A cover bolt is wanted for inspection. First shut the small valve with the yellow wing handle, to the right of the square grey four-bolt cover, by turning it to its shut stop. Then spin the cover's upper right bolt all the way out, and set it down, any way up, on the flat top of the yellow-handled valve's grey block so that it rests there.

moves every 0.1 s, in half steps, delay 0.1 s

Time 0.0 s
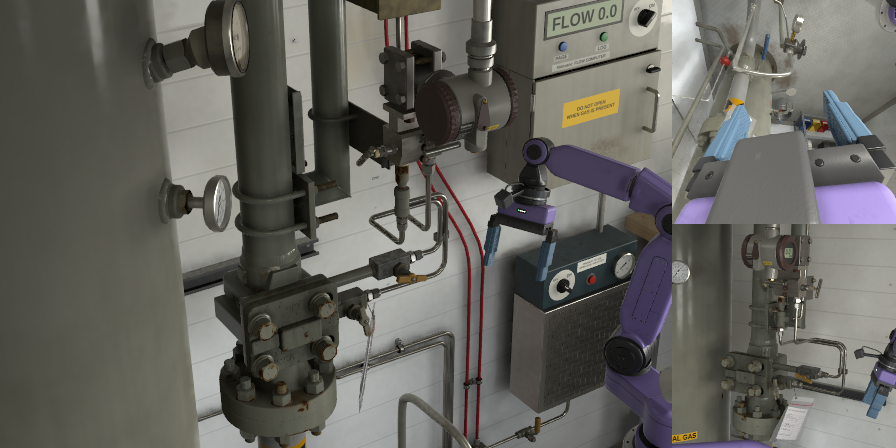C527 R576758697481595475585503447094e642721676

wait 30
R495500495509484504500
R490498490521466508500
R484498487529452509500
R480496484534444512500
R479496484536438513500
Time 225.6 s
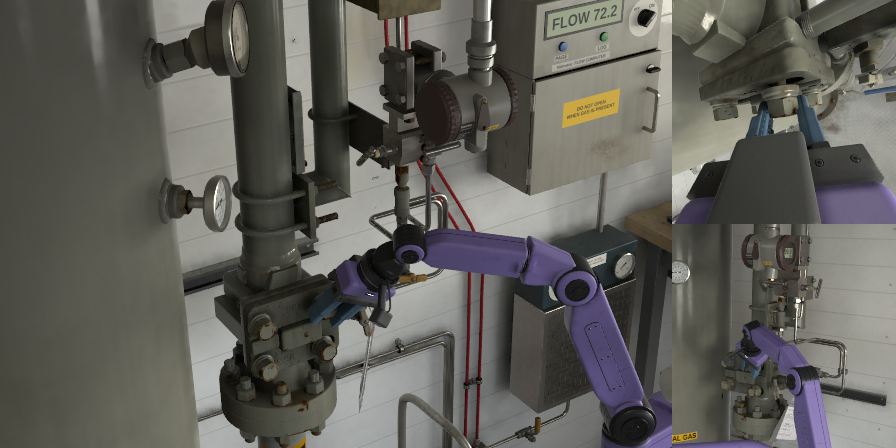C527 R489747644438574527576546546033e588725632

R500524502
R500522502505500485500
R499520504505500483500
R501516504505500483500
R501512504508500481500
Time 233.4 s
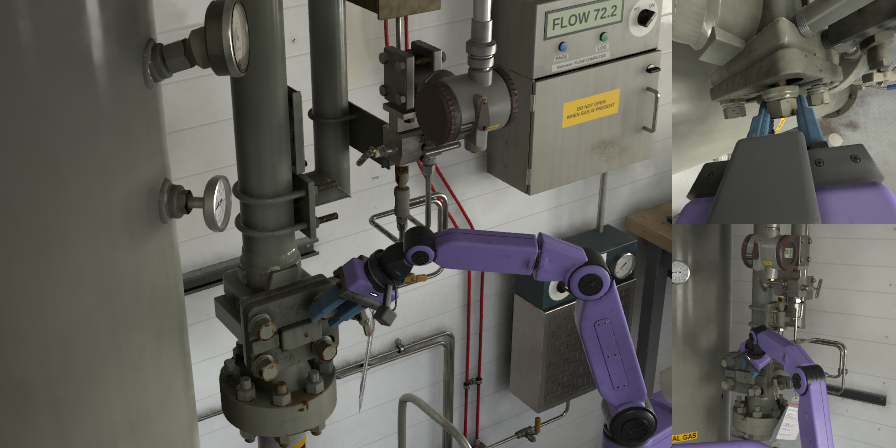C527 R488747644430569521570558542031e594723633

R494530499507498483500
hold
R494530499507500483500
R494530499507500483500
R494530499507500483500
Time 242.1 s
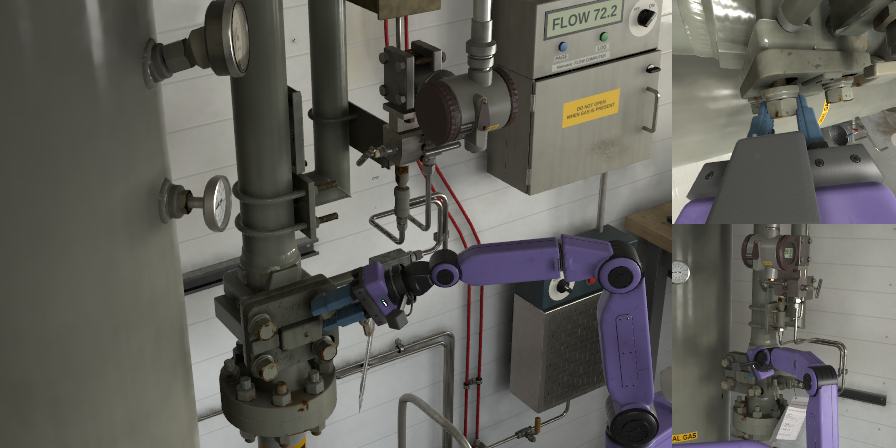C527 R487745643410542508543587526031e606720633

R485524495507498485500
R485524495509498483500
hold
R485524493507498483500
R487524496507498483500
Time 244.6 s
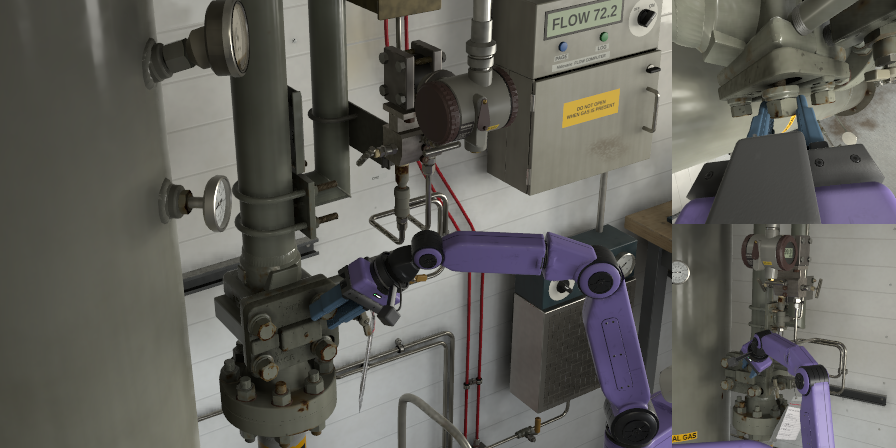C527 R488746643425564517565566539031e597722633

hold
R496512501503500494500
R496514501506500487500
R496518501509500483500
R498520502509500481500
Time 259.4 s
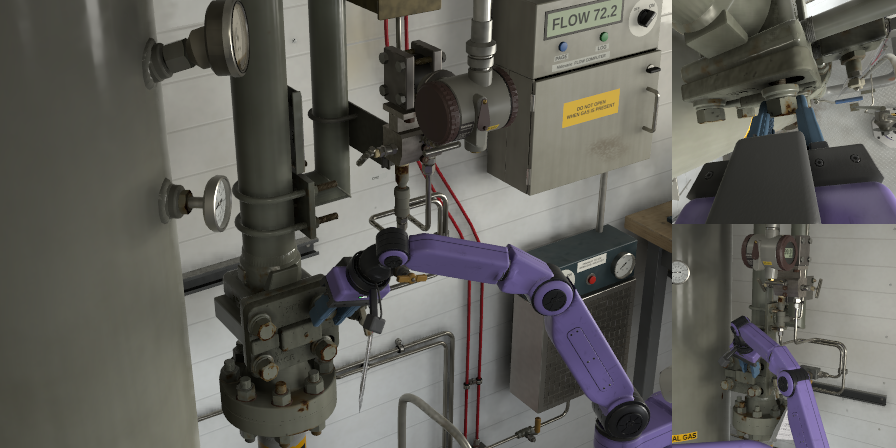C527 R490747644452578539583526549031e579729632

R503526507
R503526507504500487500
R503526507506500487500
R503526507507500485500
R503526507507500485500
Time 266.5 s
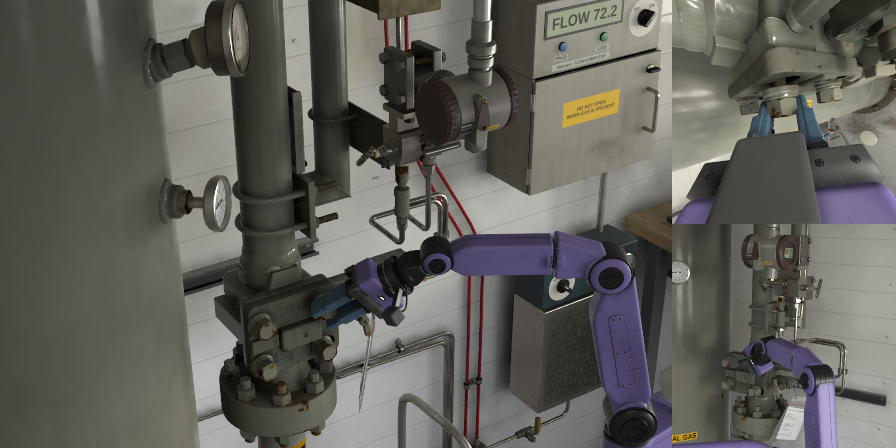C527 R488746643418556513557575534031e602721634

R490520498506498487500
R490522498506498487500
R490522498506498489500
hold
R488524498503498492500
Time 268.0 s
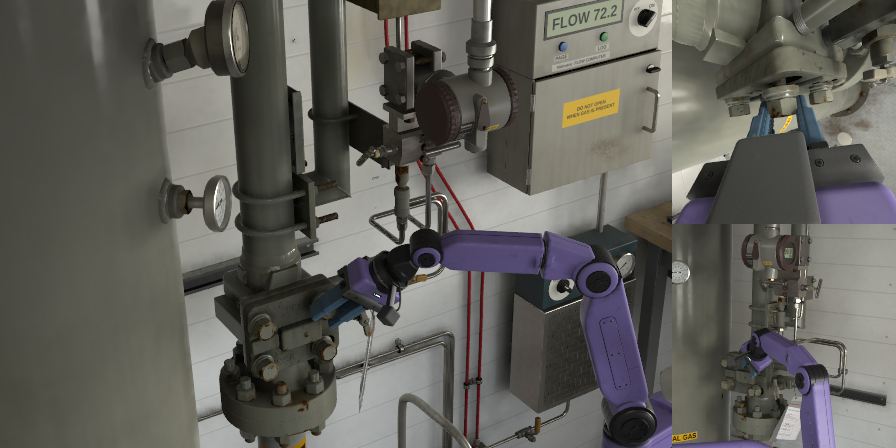C527 R489746643426565518566564540031e597722633

R490528498504500489500
R490528498504498489500
R490528498504498489500
R492528499504500489500
R492528499504500487500
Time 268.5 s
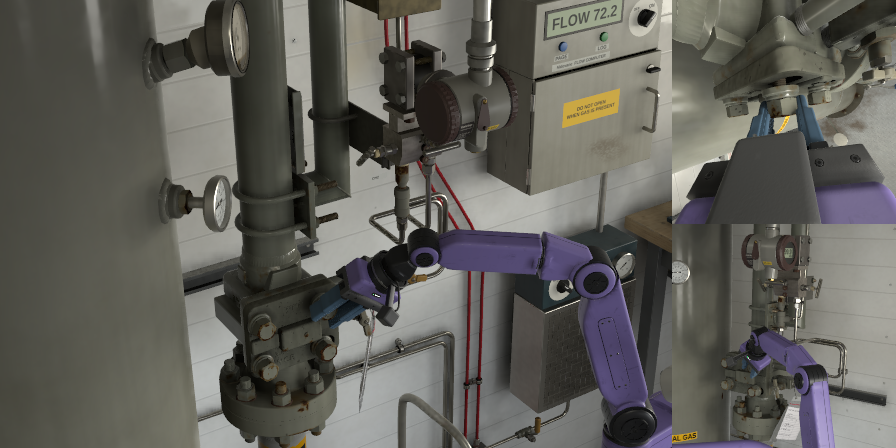C527 R489746643428566520567562541031e596722633

hold
R492528499503498486500
R492528499503498486500
R492528499504498487500
R492528499504500487500
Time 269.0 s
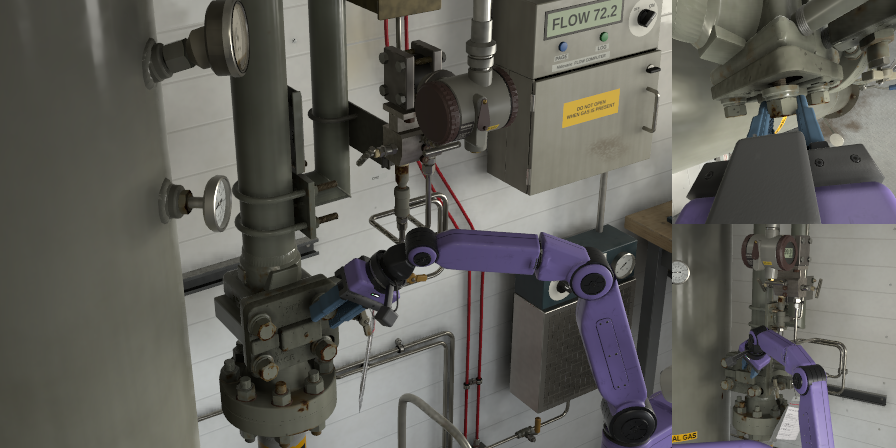C527 R489747643429568521569559542031e595723633

R494530499504500487500
R494530499503498484500
R494530499503498484500
R494530499505500485500
R494530499505500485500
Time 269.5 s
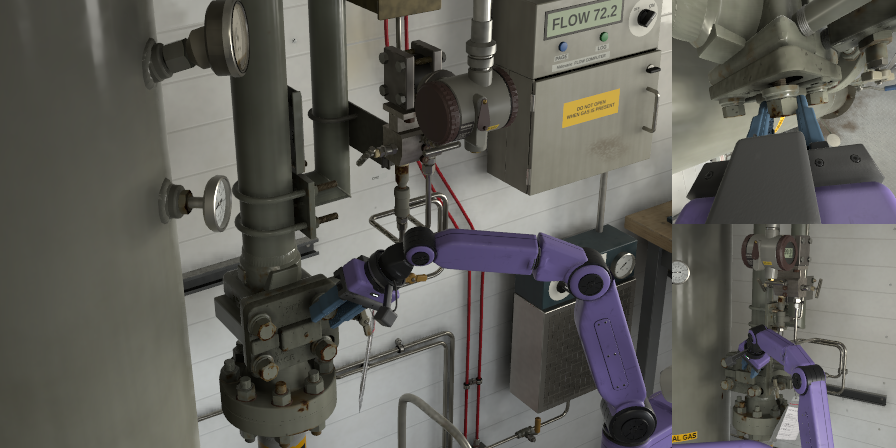C527 R489747643431569522570557543031e594723633

R494530499505500483500
hold
R494530501505498483500
hold
R496530501505500483500
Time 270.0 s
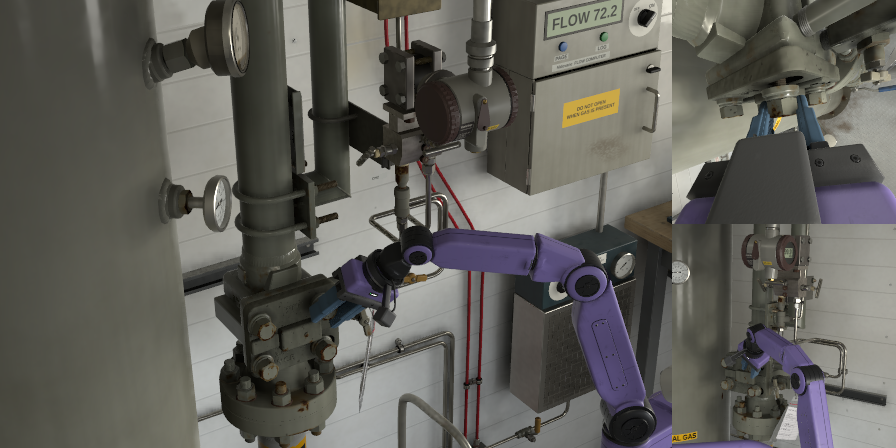C527 R489747644433570523572554544032e593723633

R496530501505500483500
R496530501505500483500
R496530501505500483500
R496530501505500483500
R496530501505500483500
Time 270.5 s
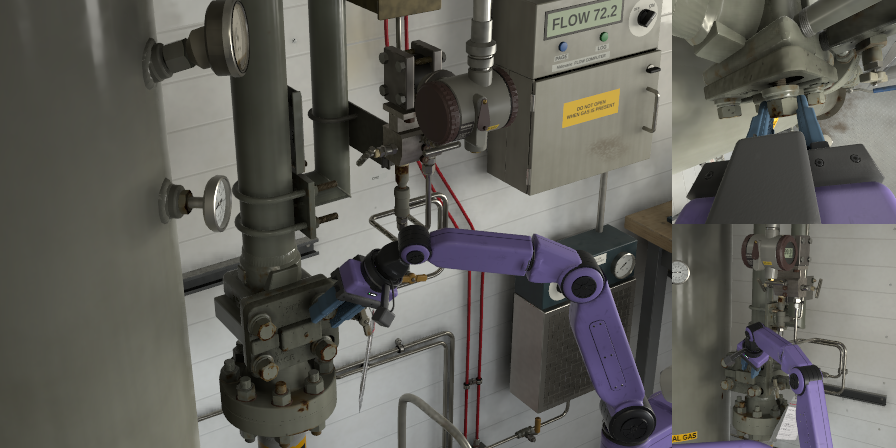C527 R489747644435572524573552544032e591724633

R496530501505500483500
R496530501505500483500
R498530502505498483500
R498530502505498485500
R498530502504500487500
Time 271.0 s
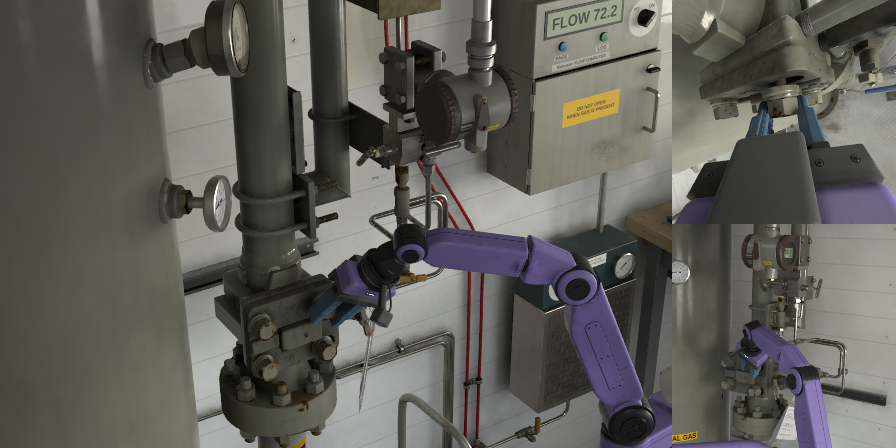C527 R489747644438574526576547546033e588725633

R498528502504500487500
R498528502503500484500
hold
R500526502503500486500
R499524504505500485500
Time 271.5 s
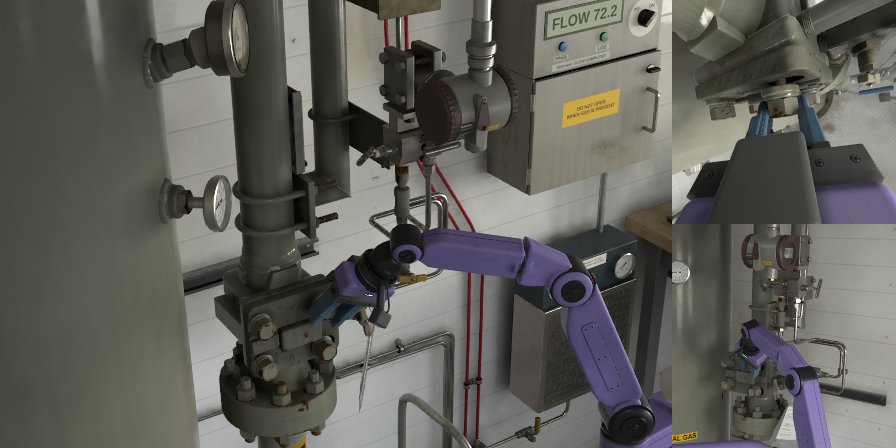C527 R489748644441576528577544547034e587725632

hold
hold
R502510502
R502500502502500490510
R502498502501500492509
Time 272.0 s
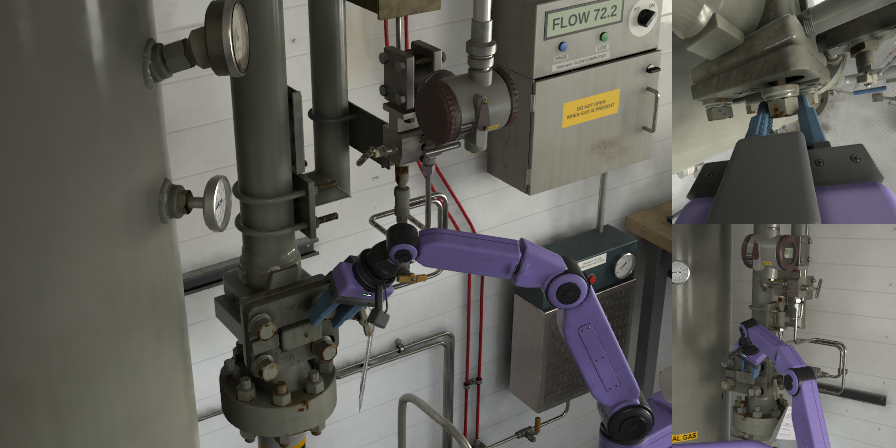C527 R489748644444578528579539547034e584726632

hold
hold
R502500500
R502496502
R502496502
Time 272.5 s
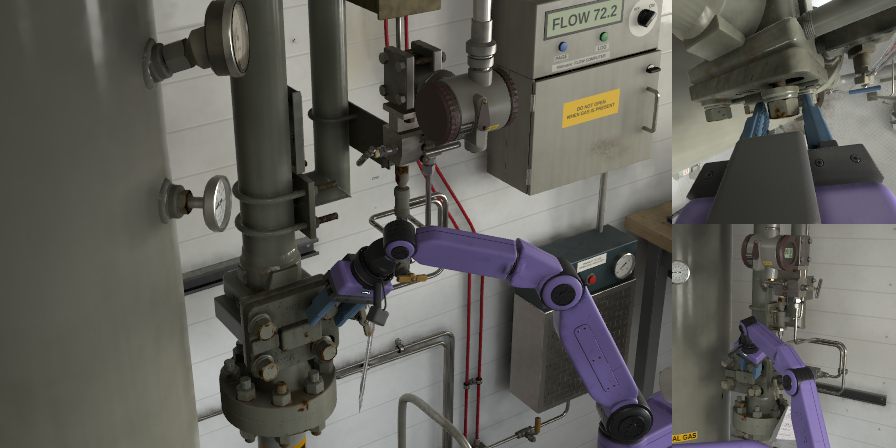C527 R489747644446579529580538547043e583727633

R502498500
hold
hold
R496498499488500520500
R494496497476500540500
R496496497476500540500
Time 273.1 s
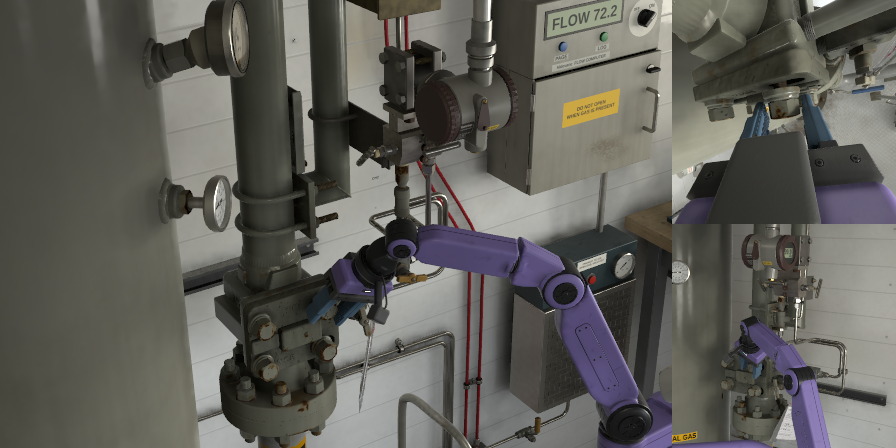C527 R489747644438574524575549545043e591724633

R496498497480500531500
R498500500489500516500
R500500500
hold
hold
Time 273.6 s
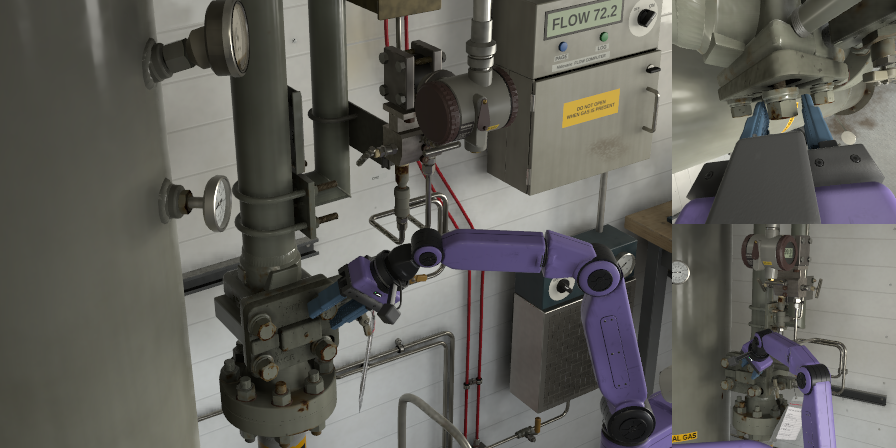C527 R488746644424563516564567538043e598722634

R500500500500500502500
R500500500497500504487
R500500500497500504500
hold
hold
hold
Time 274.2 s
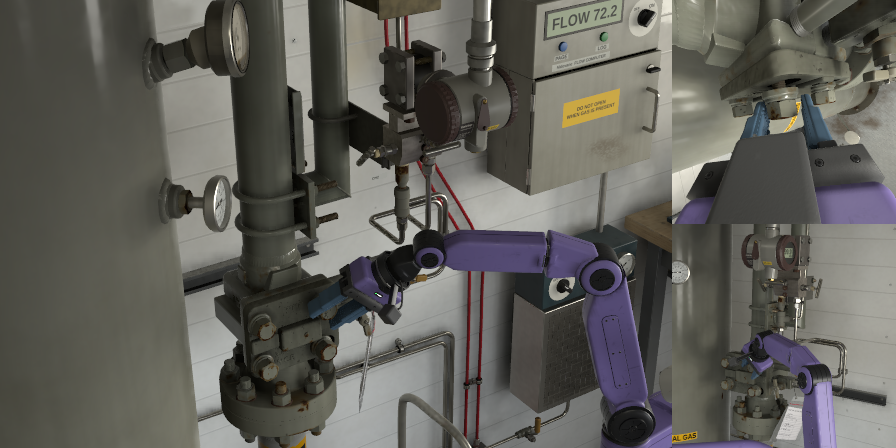C527 R488746644423562515562569537033e599721634

hold
R500500502
R496504499
R492510499500500500490
R492512499500500500490
R492516499500500498490
R492518499
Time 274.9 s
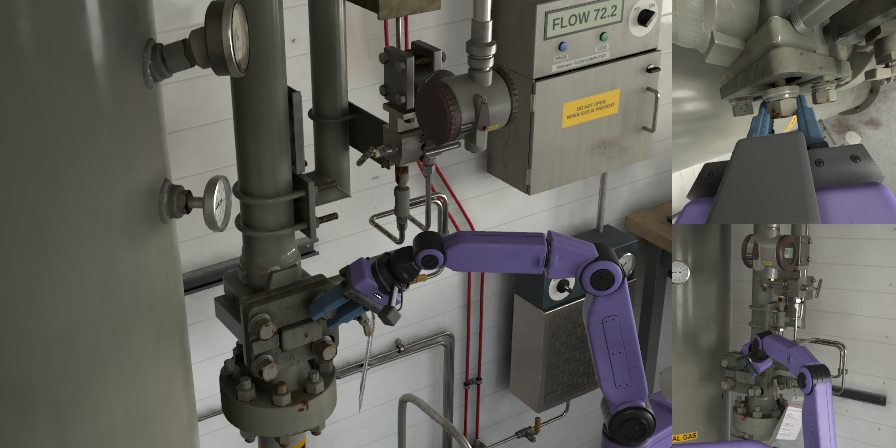C527 R488746643423562515562569537031e599722634

hold
R492520499503500494500
R492522499503500492500
R492522499503498492500
R492522499503498492500
R492524499503498492500
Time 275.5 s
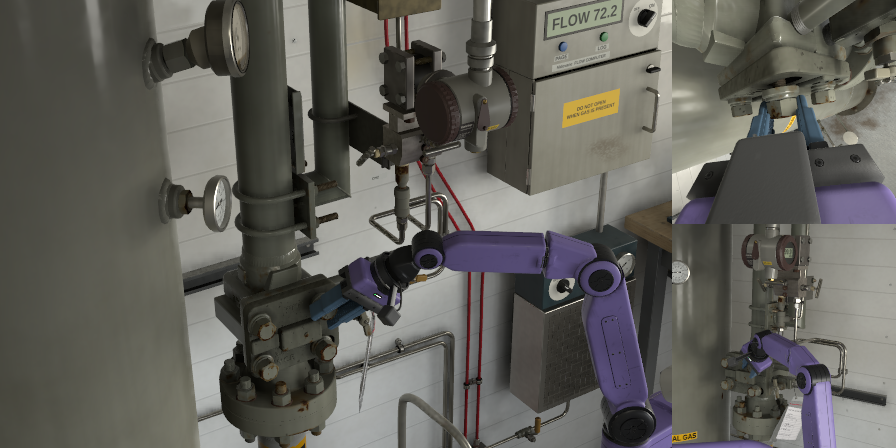C527 R488746643424563516564567538031e598722634

R492524499506498491500
R492526499
R492526497506498491500
R492528497506498489500
R492528497506498489500
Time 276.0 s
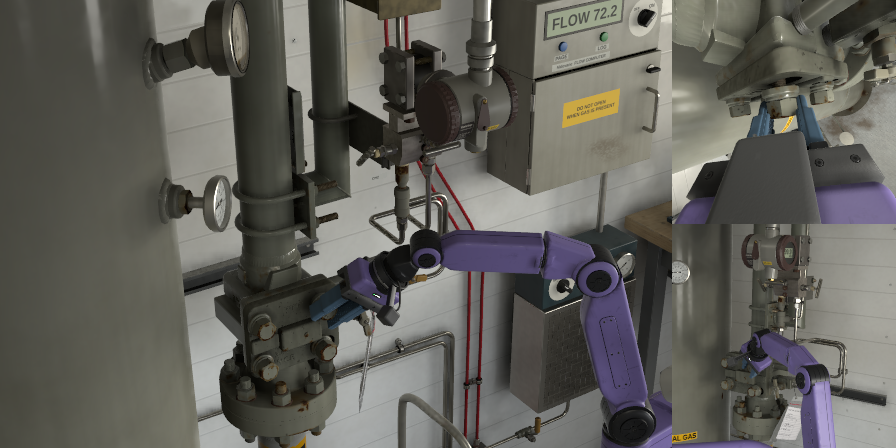C527 R488747643425564518565565539031e597722634

R492528497504498489500
R492528497504498489500
R492528499506498489500
R492528499506498487500
hold
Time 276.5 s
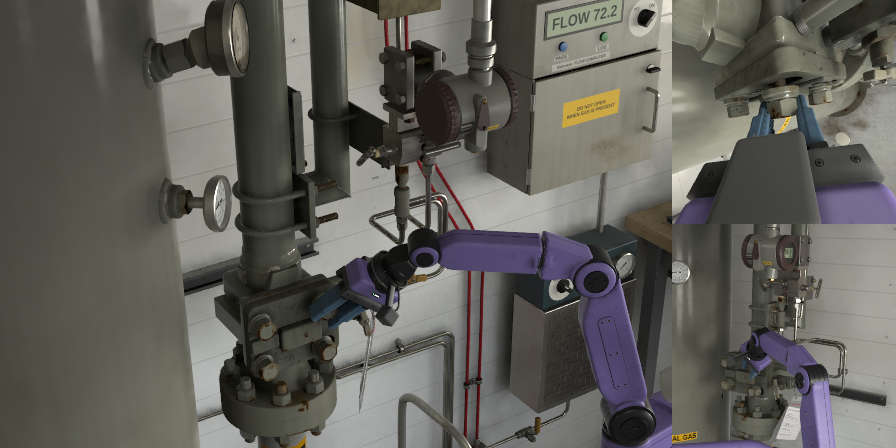C527 R488747643427566518567563540031e596722634

R492528499506500487500
hold
R494528499506498487500
R494528499507498485500
hold
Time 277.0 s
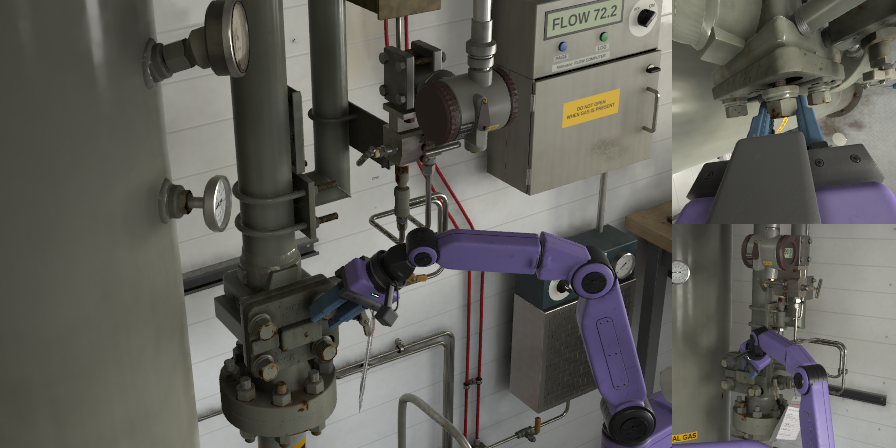C527 R488747643428567520568561541031e595722633

R494530499507500485500
R494530499507500485500
R494530499507498483500
hold
R494530499507500483500
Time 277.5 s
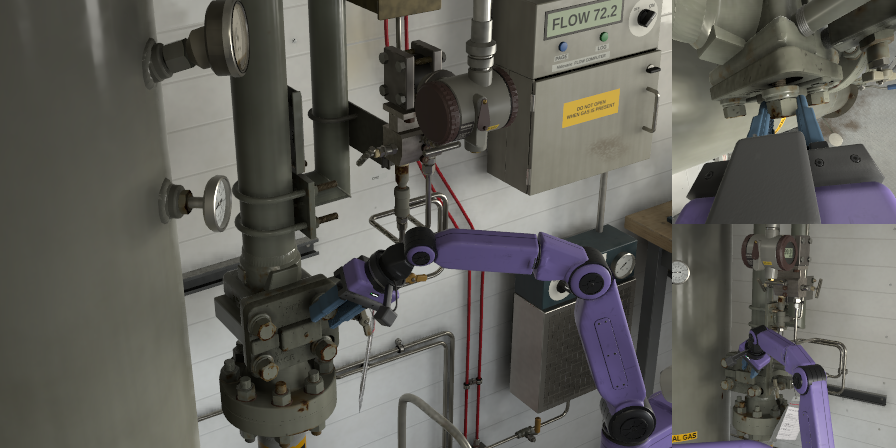C527 R489747644430569521570558542031e594723633

hold
R494530499507500483500
hold
R496530499507500483500
R496530499507500483500
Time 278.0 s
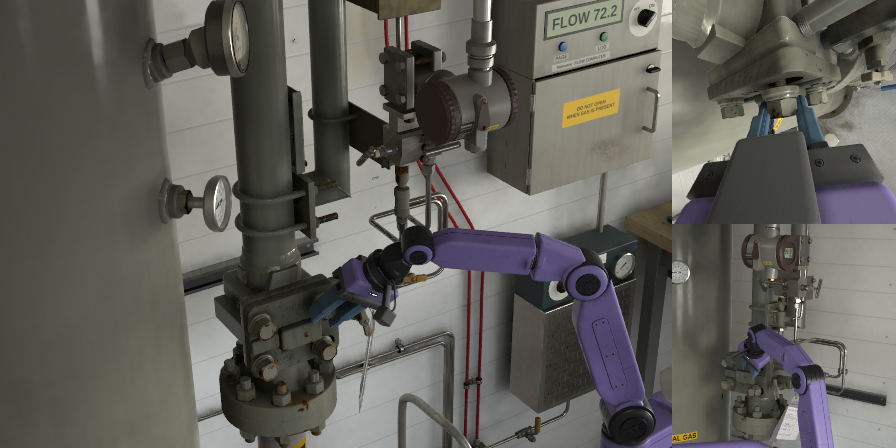C527 R489747644432570522571556543031e593723633

R496530499507500483500
R496530499507500483500
R496530499507500483500
R496530499507500483500
R496530499507500483500
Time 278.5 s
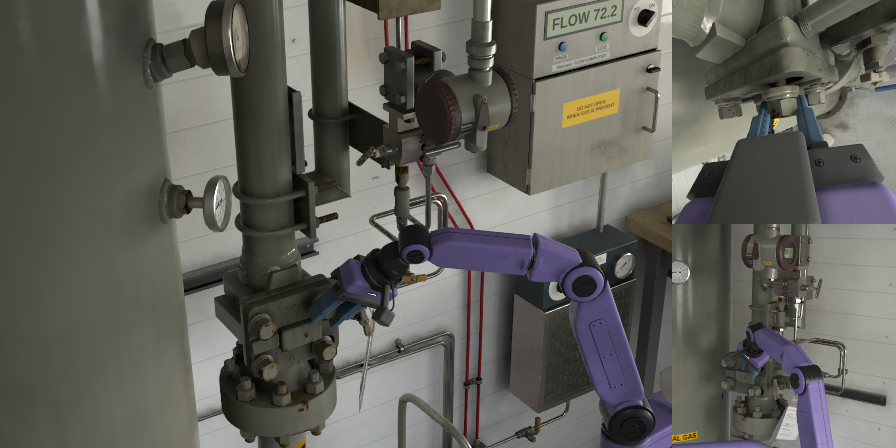C527 R489747644434572523573553544031e591724633

R496530499507500483500
hold
R496530499507500485500
R496530499507500485500
R496530499507500485500
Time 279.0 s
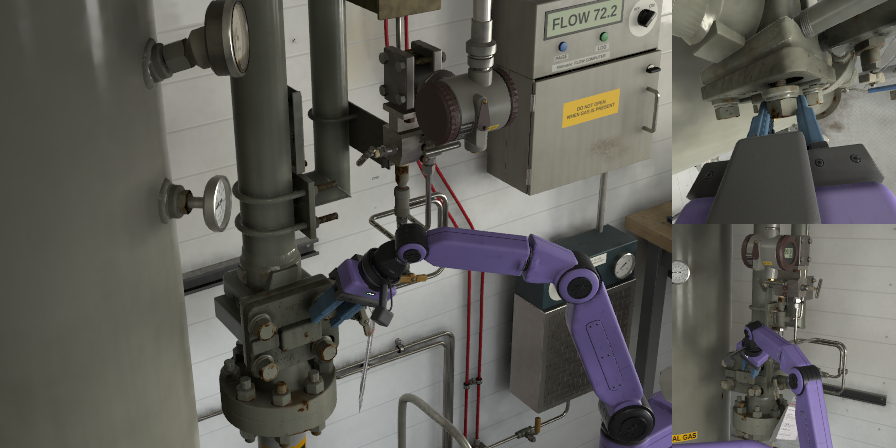C527 R489747644437574525575549545031e589724633

R498530500505500485500
R498530500504500487500
R498530502504500487500
R498530502504500487500
R498530502504500487500
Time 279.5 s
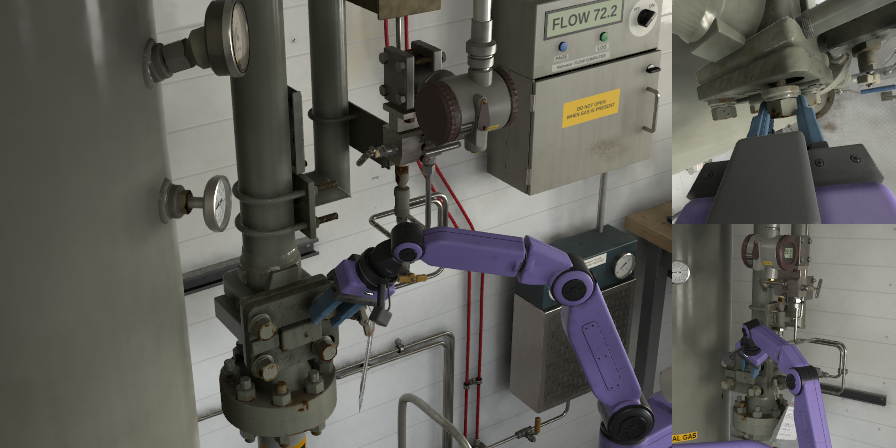C527 R489747644440576527577544546031e587725633

R498528502504500487500
R498526502504500487500
R498526502504500489500
R498524502502500490500
hold
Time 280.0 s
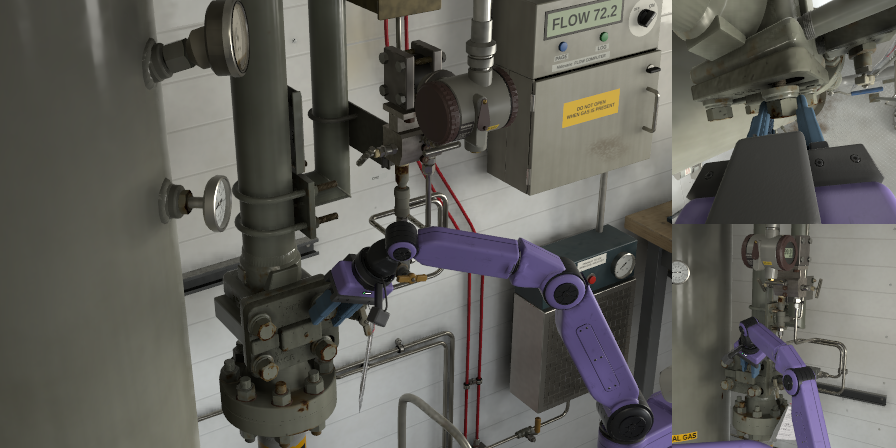C527 R489747644445578529579538548031e584727632

R498524502
hold
R498524502499500496500
R498520502501500492500
R499518504504500489500
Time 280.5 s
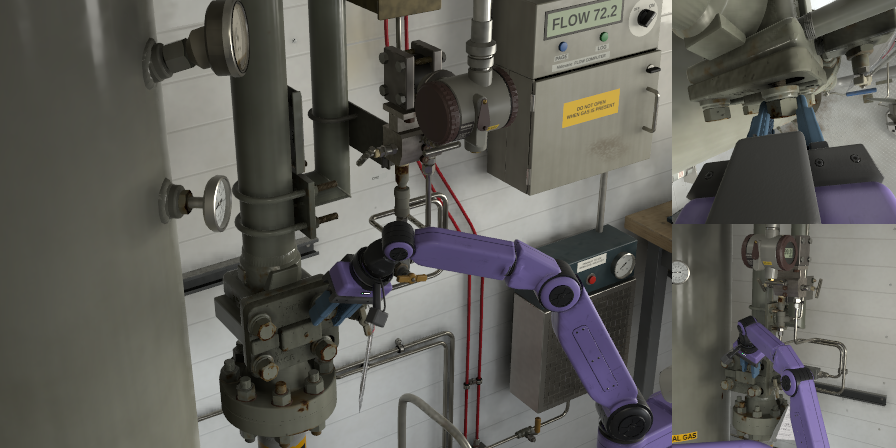C527 R490747644448579531581534548031e581728632

R499516504504500487500
R499514504507500485500
R501514504507500483500
R501514506509500483500
R501516506513502484500
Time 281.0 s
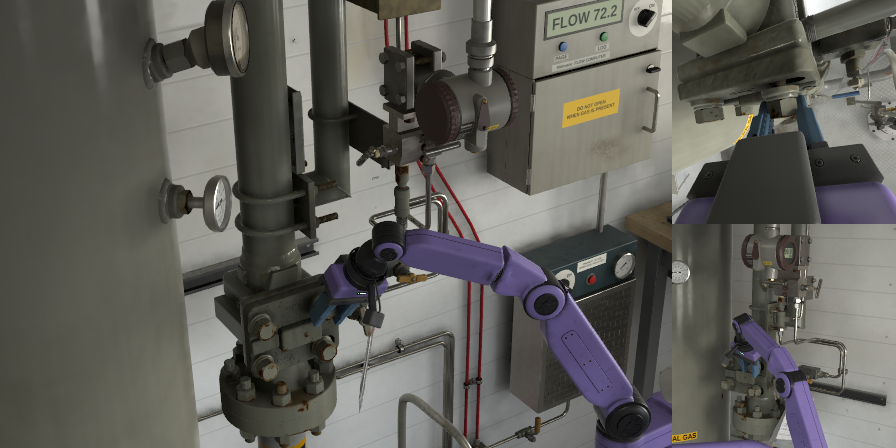C527 R490748644455582536583524550031e575731632

R503516507515502486500
R501516506514502488500
R501516506514502490500
R501516506
hold
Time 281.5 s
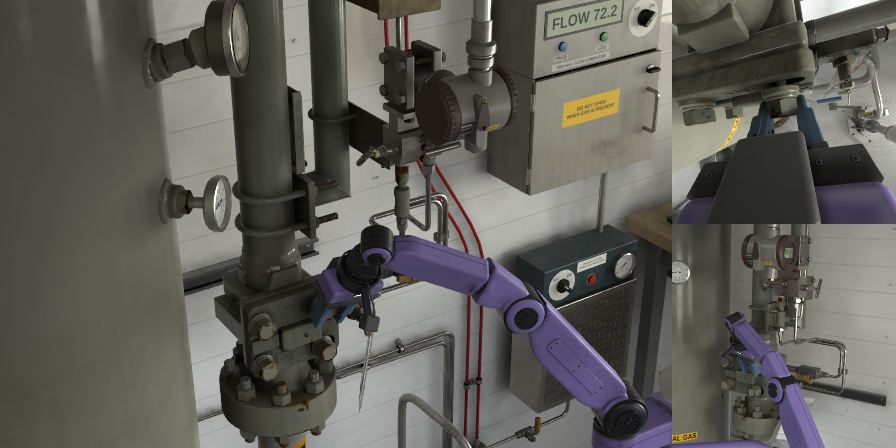C527 R490748645463582543585511551031e568736630

hold
R499508504
R500504502505500497512
R500502502
hold
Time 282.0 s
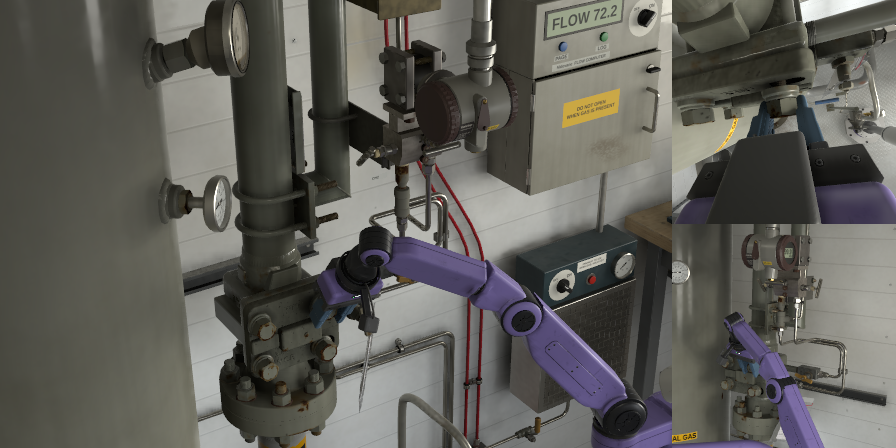C527 R490748645464582544585510551031e567737630

R500502502504500499500
R498500500502500502500
R496496497487498514500
R497494495473498528500
R497494495469498535500
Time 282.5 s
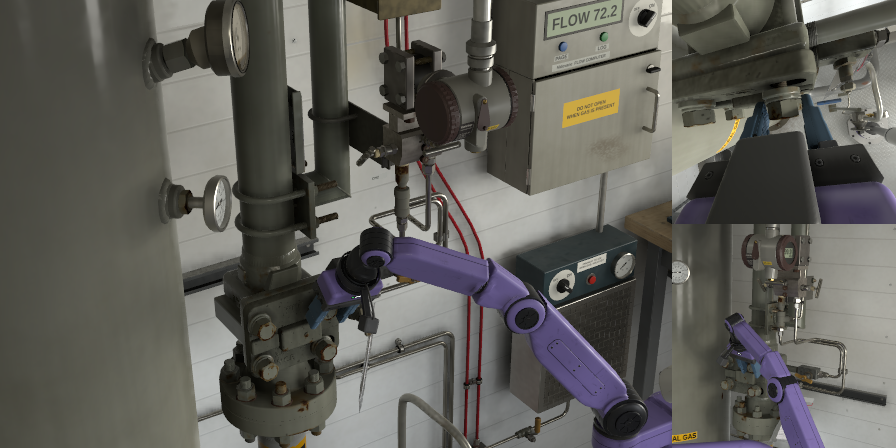C527 R490747645458582539584519551043e575731632

R495496495470498539500
R495496495474500542500
R497496495474500542500
R496498497474500542500e571480499
R496496497476500542500
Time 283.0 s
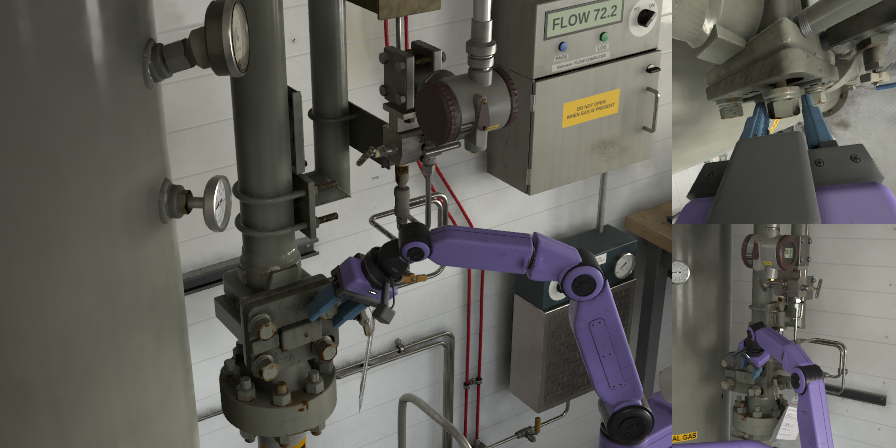C527 R489746644431570520570558542043e594723634

R495496495476498542500
R494496497474498542500
R496494501479500535500
R498496500485500528500
R498498500491500517500
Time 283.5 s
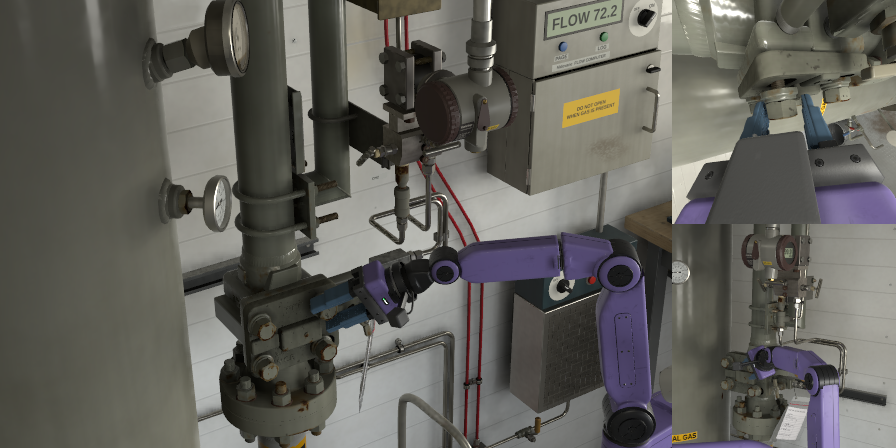C527 R488745643409541507542587525043e607720634

hold
hold
hold
R500500500500500500487
hold
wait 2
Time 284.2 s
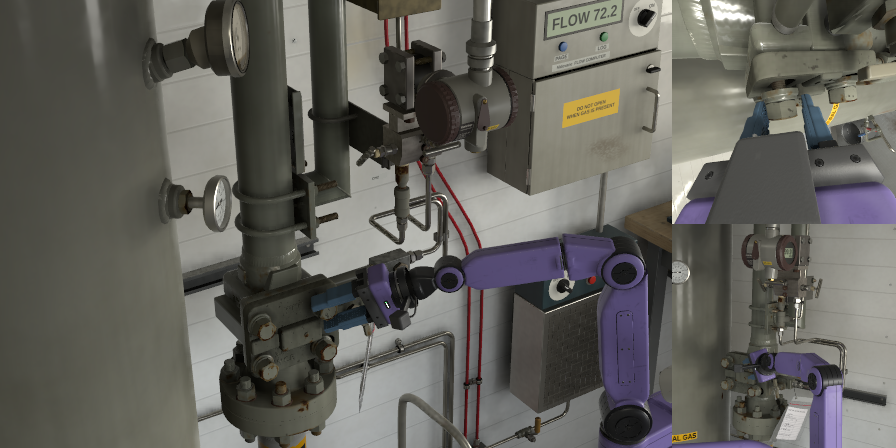C527 R488745643406535505535591521040e608720635

hold
hold
R498502502
R492504499498502502500
R489506496498500502490
R489510496500500500490
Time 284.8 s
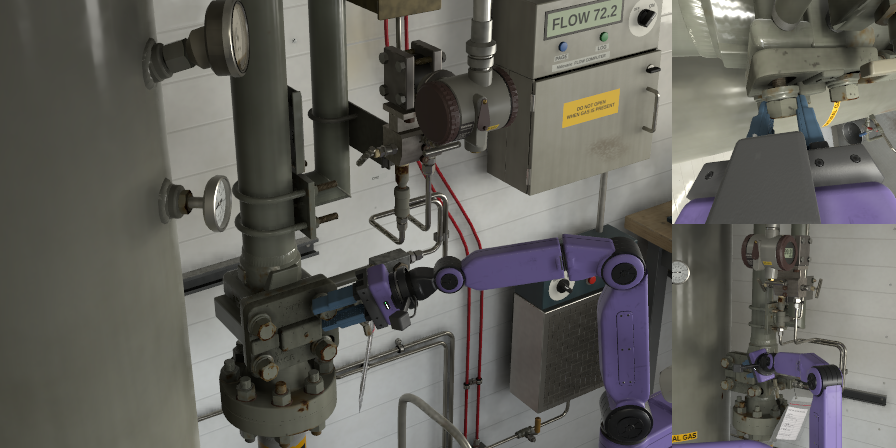C527 R487745643406534505534592520031e608720635

R487512496500500500490
hold
R487514496503498496500
R485516495503498492500
R485518495506500491500
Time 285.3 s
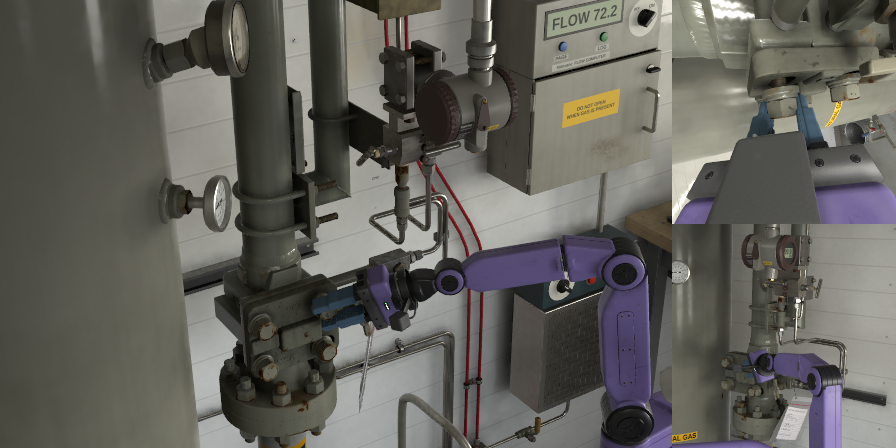C527 R487745643406534506534592521031e608720634

R485518493506498491500
R485520493506498489500
R483520493506498489500
R483522493506498489500
R483522493506498487500
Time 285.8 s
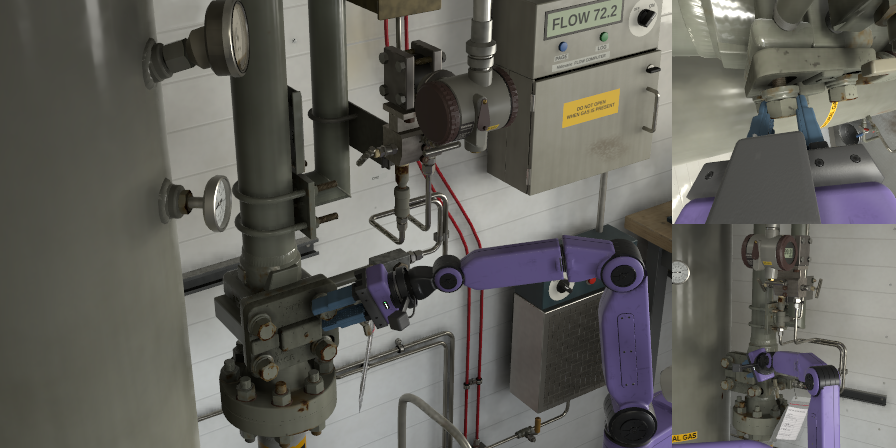C527 R487745643407536507537590522031e607720634

R483522493506498487500
R485522493506498487500
R485522493506498487500
R485522493506498487500
R485522493506498487500
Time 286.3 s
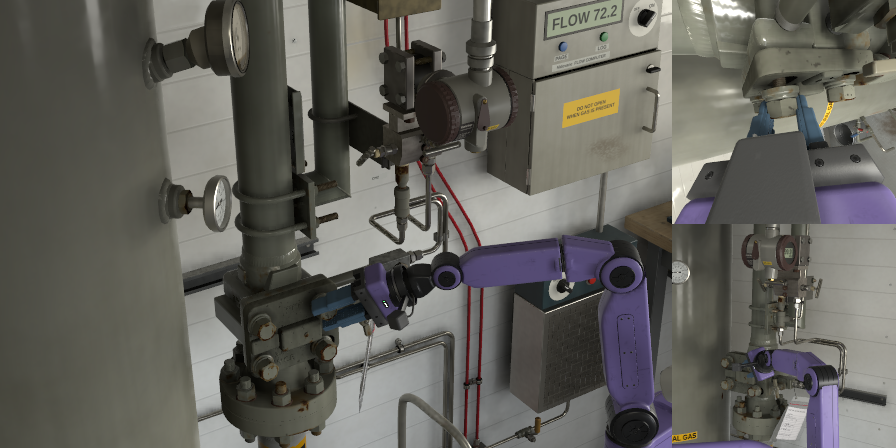C527 R487745643408539507540589524031e607720633

R485522493507498485500
R485524493507498485500
R485524493507498485500
R485524493509498485500
R485524493509498485500
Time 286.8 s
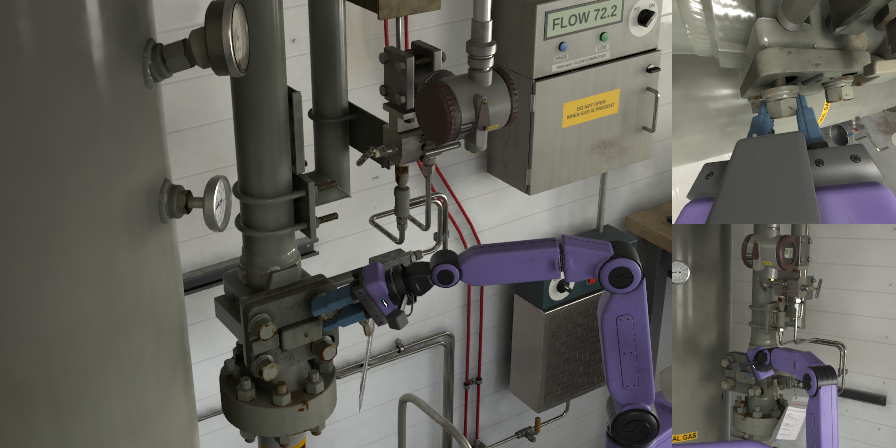C527 R488745643410542508542587526031e606720633

R487524494507498485500
R487524494507498483500
R487524494509498483500
hold
R487524494507498483500
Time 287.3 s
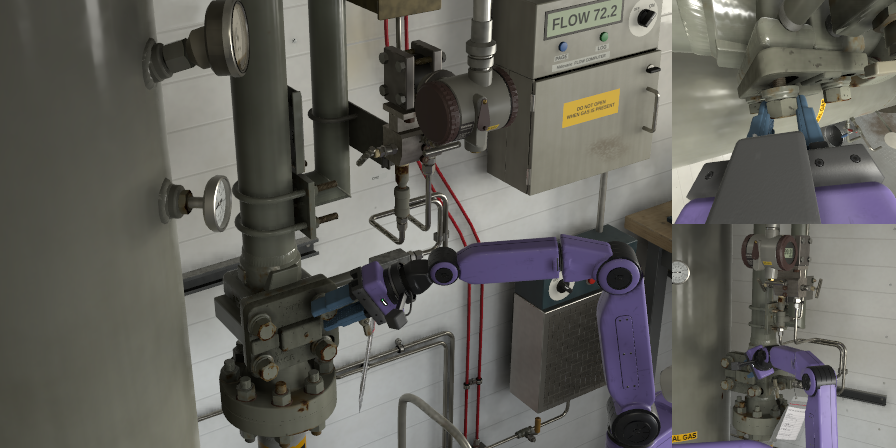C527 R488746643411545509545585527031e605720633

R487524494509498483500
R487524494
R487524494507498485500
R487524494507498483500
R487524494507498483500
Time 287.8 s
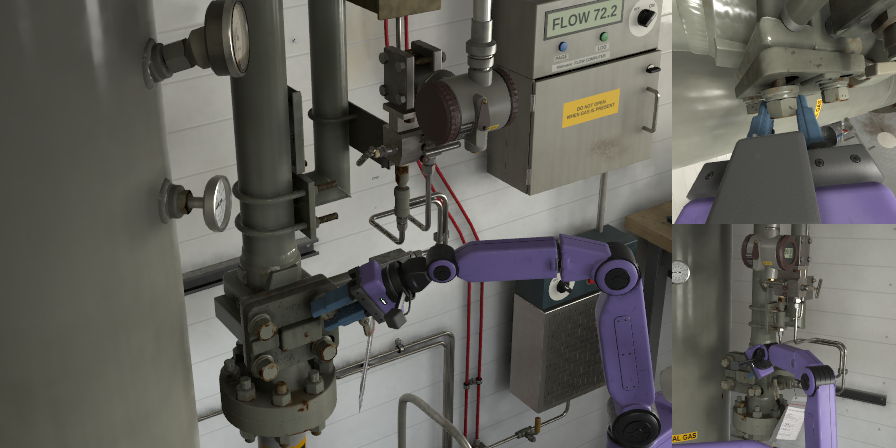C527 R488746643413548510549582529031e604721632

R489524494507498485500
R489524494507498485500
R489524494507498485500
R489524494506498487500
R489524494506498487500
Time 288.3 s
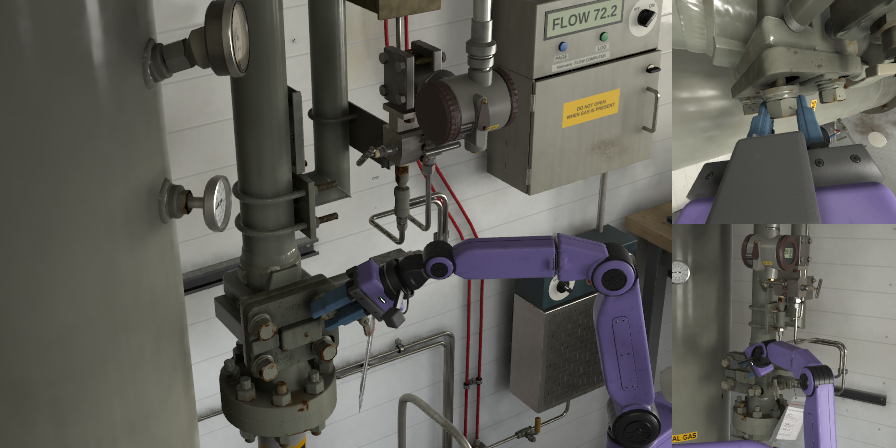C527 R488746643415552512553579532031e603721632

R489526494506498487500
R489524494
R489524494504498489500
R491524496506498489500
R491522496506498489500
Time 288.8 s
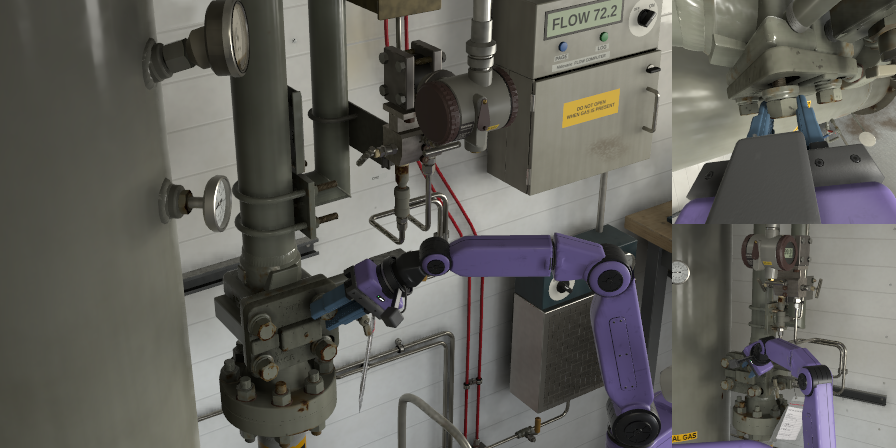C527 R488746643418556513557575534031e601721632

R492520497506498487500
R494518499507498485500
R496514499506498487500
R496512499504498489500
hold
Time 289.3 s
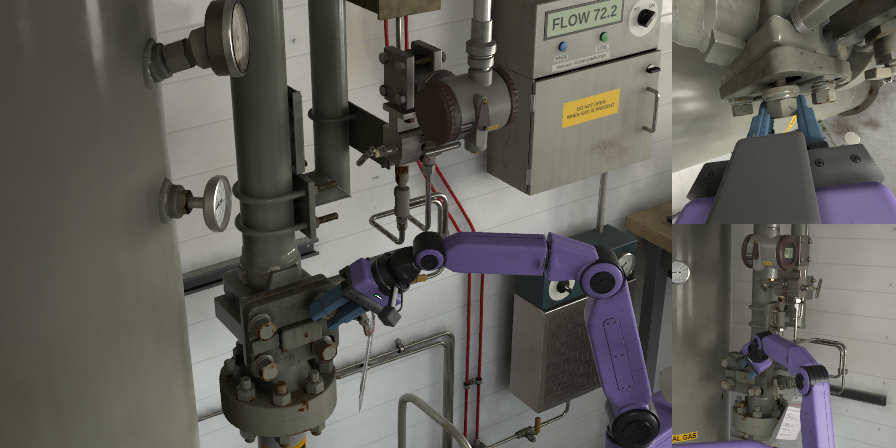C527 R488746643424563516564567538031e598722633

R496510501500500498500
R494510501500500500500
hold
hold
R496512499503500494500
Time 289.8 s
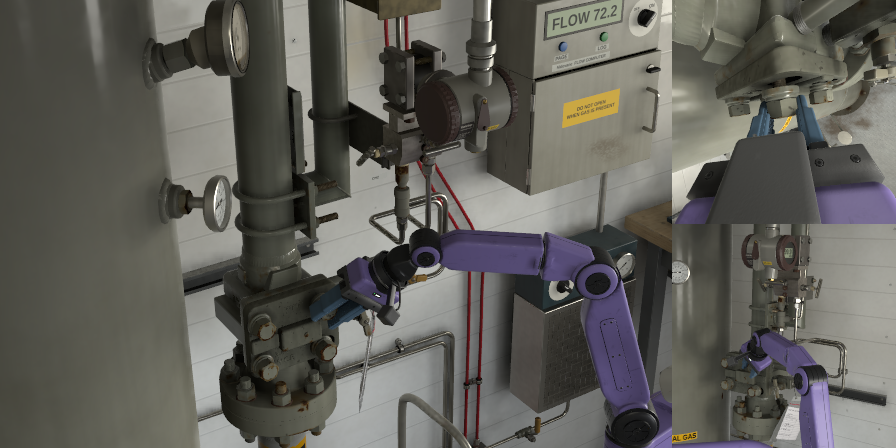C527 R488747643426565517565565539031e597722633

R496514499506500489500
R498516502509500483500
R498520502511500482500
R498520502509500483500
R498522500509500483500
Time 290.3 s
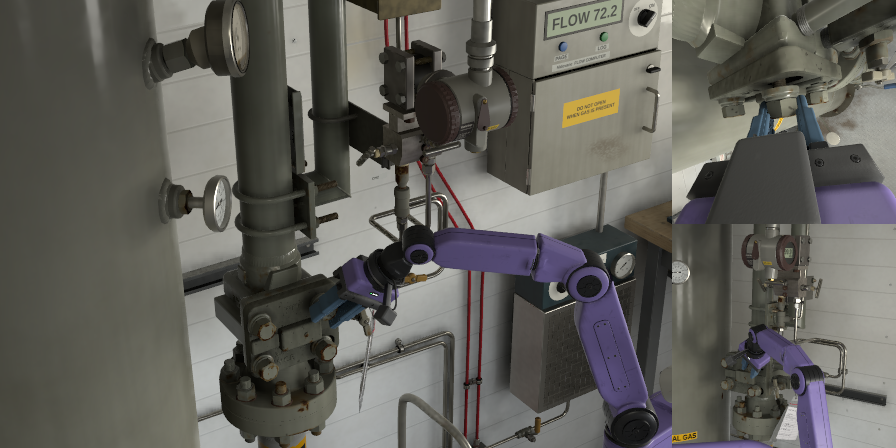C527 R489747643433571521572555543031e592724632

R498522500506500487500
R498524500506500489500
R498524500506500489500
R498526500506500489500
R498526500506500487500
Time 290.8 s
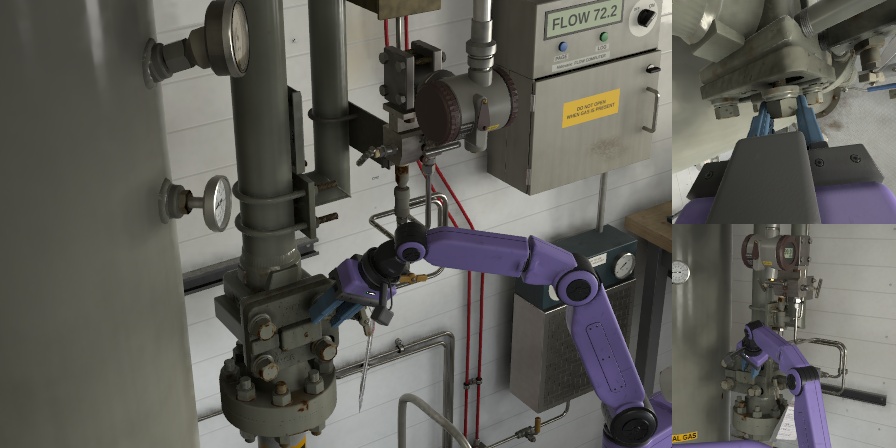C527 R489747644438574524575548545031e589725632

R498528500506500487500
R498528500506500487500
R498528500506500487500
R498528500506500487500
R500528500506500487500
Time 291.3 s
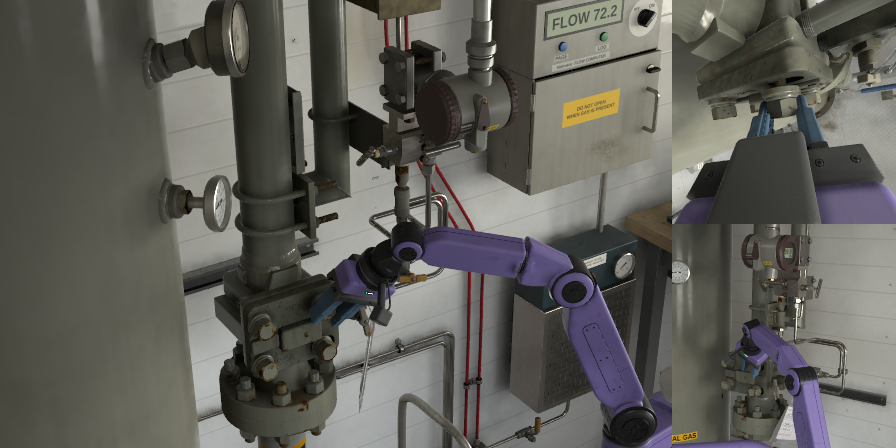C527 R489747644440576526577545546031e587726632

R500528500506500487500
R500528500507500485500
R500528500507500485500
R500528500507500485500
R500528500507500483500
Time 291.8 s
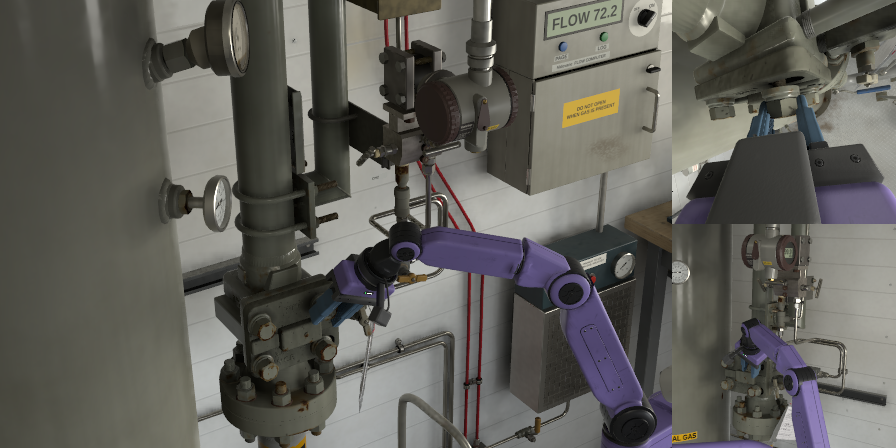C527 R489747644442577527578542547031e586726632

R502528500507500483500
R502528500507500483500
R502528500507500483500
R502528502507500483500
R502528502507500483500
